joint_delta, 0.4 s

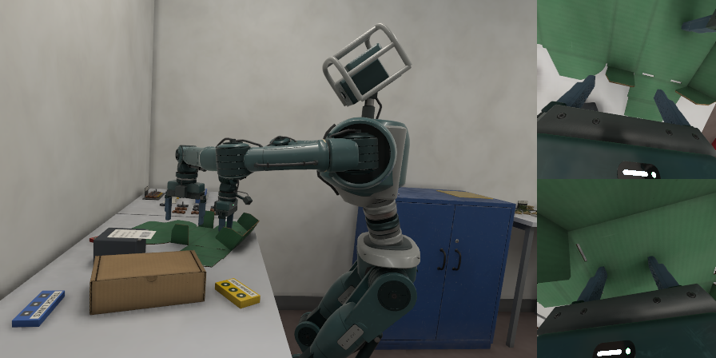R joints 87 17 -110 82 -90 69 -115, 483 -53 15, 1 0 -100, -2 100 0, 72. L joints 82 19 -86 65 -97 87 -43, 571 107 91, 1 -1 -100, -100 -2 -1, 104. Torso joints 376. Base. Camera 71 1118 379, 22 -97 -12, -97 -23 8

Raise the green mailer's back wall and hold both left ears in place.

R484496494487493485494499 L491496496489496490491500 T499 B500500500
